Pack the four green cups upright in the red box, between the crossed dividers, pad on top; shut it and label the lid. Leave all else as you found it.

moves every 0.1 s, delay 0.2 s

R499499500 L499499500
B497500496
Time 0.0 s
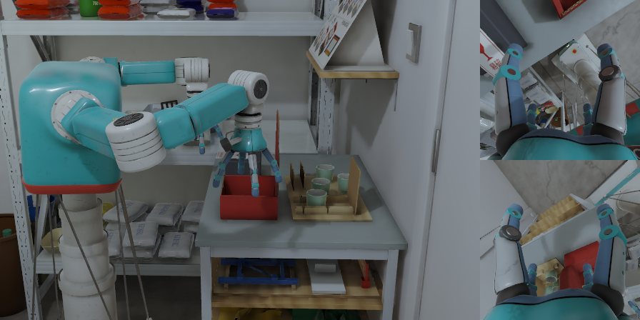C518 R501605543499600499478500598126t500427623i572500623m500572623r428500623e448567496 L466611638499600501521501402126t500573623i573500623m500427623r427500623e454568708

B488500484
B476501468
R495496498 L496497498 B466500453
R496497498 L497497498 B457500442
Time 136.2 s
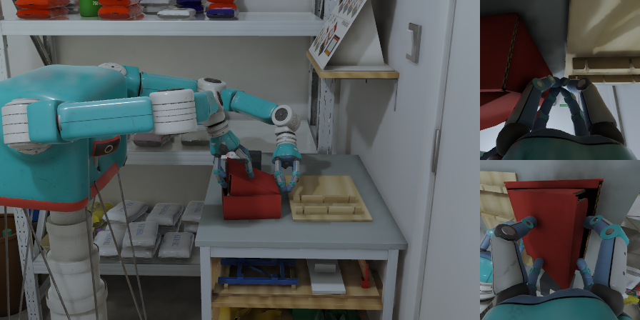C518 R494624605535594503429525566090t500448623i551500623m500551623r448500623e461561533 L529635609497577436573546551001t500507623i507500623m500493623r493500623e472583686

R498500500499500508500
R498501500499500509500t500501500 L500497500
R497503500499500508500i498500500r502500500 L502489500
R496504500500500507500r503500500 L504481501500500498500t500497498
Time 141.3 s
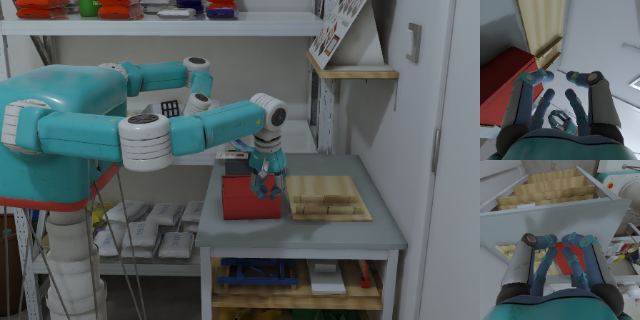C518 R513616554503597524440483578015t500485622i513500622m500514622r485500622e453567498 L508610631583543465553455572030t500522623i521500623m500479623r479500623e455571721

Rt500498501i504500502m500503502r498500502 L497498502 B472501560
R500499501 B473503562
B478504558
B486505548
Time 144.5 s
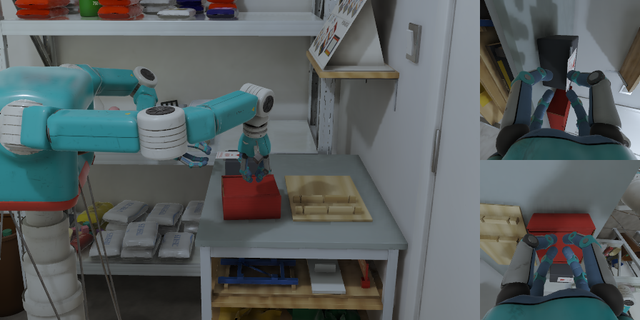C518 R505616581498597524425483564016t500485623i514500623m500514623r486500623e458567513 L469630668595530495524432570034t500524623i524500623m500476623r476500623e408583736

L512497495
L511498497
L511498499
L511498499
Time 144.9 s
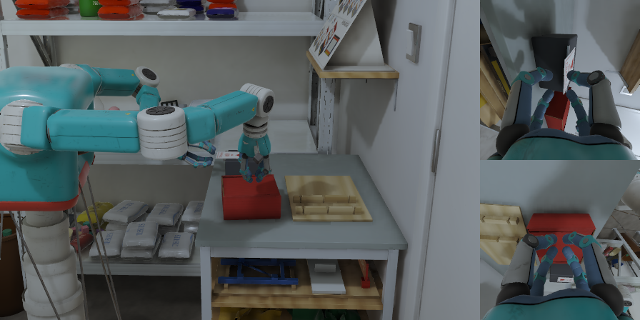C518 R505616581498597524425483564016t500485623i514500623m500514623r486500623e458567513 L473630667595530496524432570034t500524623i524500623m500476623r476500623e410583734

L511498499
L510498499
L506498500
hold
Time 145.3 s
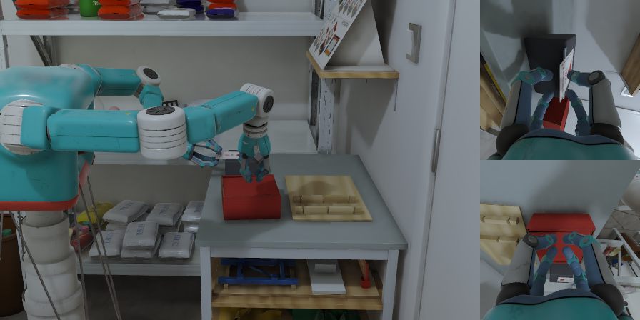C518 R505616581498597524425483564016t500485623i514500623m500514623r486500623e458567513 L478630667595530496524432569034t500524623i524500623m500476623r476500623e412582733

hold
hold
Lt500496498i494500498m500506498r506500498
Lt500498500i498500500m500502500r502500500
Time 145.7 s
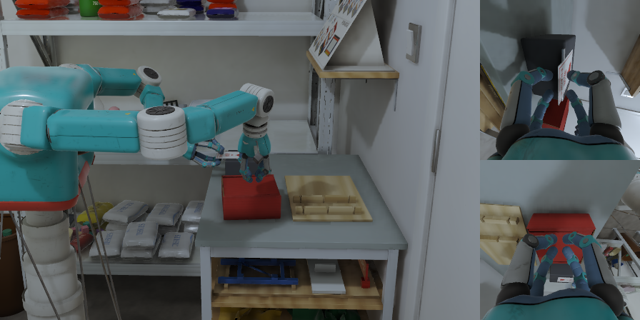C518 R505616581498597524425483564016t500485623i514500623m500514623r486500623e458567513 L479630667595530495524432569034t500524623i524500623m500476623r476500623e412582733

L499498500t500495498i492500497m500508497r507500497
Lt500499501i499500501m500501501r501500501
Lt500497499i495500498m500505498r505500498
L500497500t500491496i486500494m500514494r514500494
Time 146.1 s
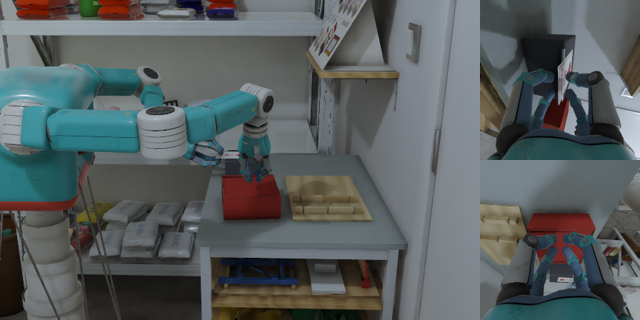C518 R505616581498597524425483564016t500485623i514500623m500514623r486500623e458567513 L479630667595530495524432569025t500520622i518500622m500481621r481500621e412582733

Lt500499500i498500500m500502500r502500500
Lt500494498i491500497m500509497r508500497
Lt500503502i504500503m500496503r496500503
Lt500494498i493500497m500507497r507500497
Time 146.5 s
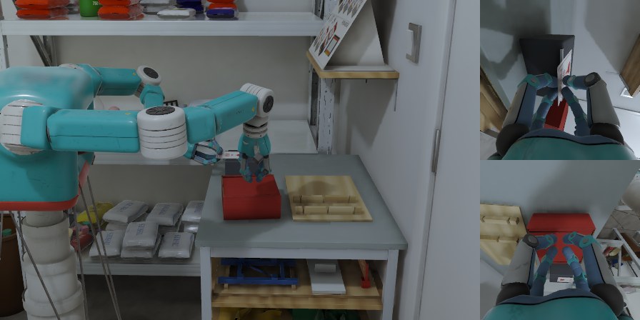C518 R505616581498597524425483564016t500485623i514500623m500514623r486500623e458567513 L479629667595530495524432569014t500515621i512500620m500488620r488500619e412582733

Lt500500503i502500504m500498504r498500504
Li501500503m500499503
Lt500500503i502500504m500498504r498500504
Lt500496500i497500501m500503501r502500501
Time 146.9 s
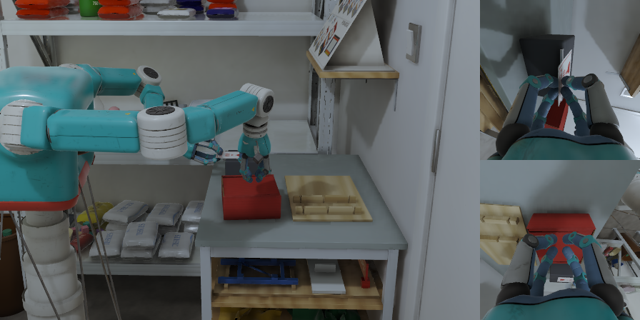C518 R505616581498597524425483564016t500485623i514500623m500514623r486500623e458567513 L479629667595530495524432569012t500514622i511500622m500488622r488500622e412582733

Lt500495500i495500500m500505500r505500500
Lt500494500i494500500m500506500r505500500
Lt500495500i494500500m500506500r505500500
Lt500499500i494500500m500506500r505500500
